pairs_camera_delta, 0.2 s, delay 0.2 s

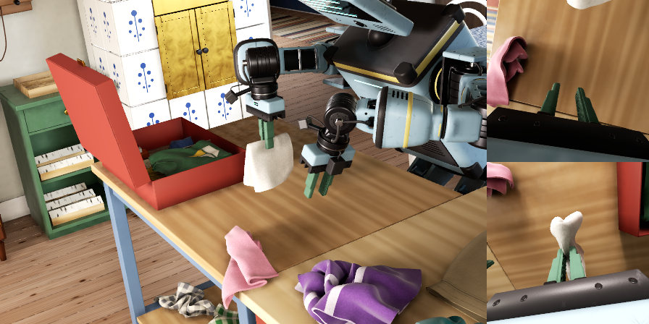R 60 -48 1761, 8 93 36, -50 -28 82, 9. L 165 65 1602, -20 80 56, 87 -12 48, 30. Base. Camera 791, -11 -92 -38

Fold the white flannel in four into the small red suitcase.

R: position x=+0 y=-1 z=+0 rotation rx=+0.1 ry=-0.1 rz=-0.2 grip=-4 | L: position x=+0 y=+0 z=+0 rotation rx=+0.0 ry=+0.0 rz=+0.1 | base forward=+0 left=+0 turn_left=+0.0
